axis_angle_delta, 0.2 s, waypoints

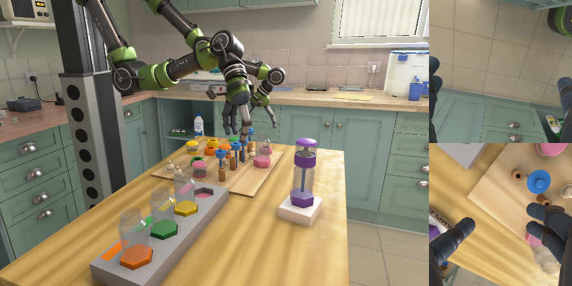R 605 -347 1025, -1 0 -100, -59 81 0, 57, tips 0 -37 145, 12 37 147, -12 37 147. L 601 220 895, 0 0 -100, -100 0 0, 126, tips 0 75 145, 12 -74 147, -12 -74 147. Base. Camera 748 -1087 1262, -26 91 -33, 96 26 -2

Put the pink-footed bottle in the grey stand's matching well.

right position: 2.4 6.2 -0.4; rotation: 0.70 0.24 -0.67 1.7; gripper: 5.8; thumb: 0.0 0.0 0.0; index: 0.0 0.1 0.0; middle: 0.0 0.0 0.0
left position: 0.0 0.0 0.0; rotation: -0.57 -0.82 0.02 0.1
base: -0.1 0.0 0.0
